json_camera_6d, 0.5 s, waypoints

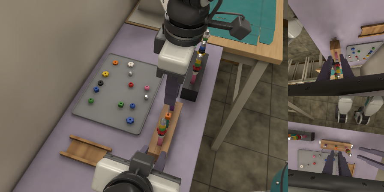R 60 -1 544, -3 61 79, -34 74 -58, 14. L 19 125 528, 22 -9 97, -94 -28 19, 28. Base. Camera 605, 3 -61 -79
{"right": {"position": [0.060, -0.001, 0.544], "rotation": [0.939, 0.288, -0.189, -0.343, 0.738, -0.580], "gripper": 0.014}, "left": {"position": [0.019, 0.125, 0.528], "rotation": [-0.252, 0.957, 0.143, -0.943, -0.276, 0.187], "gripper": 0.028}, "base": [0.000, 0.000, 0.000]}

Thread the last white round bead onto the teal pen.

{"right": {"position": [0.059, 0.029, 0.583], "rotation": [0.939, 0.290, -0.187, -0.343, 0.738, -0.581], "gripper": 0.000}, "left": {"position": [0.019, 0.125, 0.528], "rotation": [-0.252, 0.957, 0.143, -0.943, -0.277, 0.188], "gripper": 0.028}, "base": [0.000, 0.000, 0.000]}
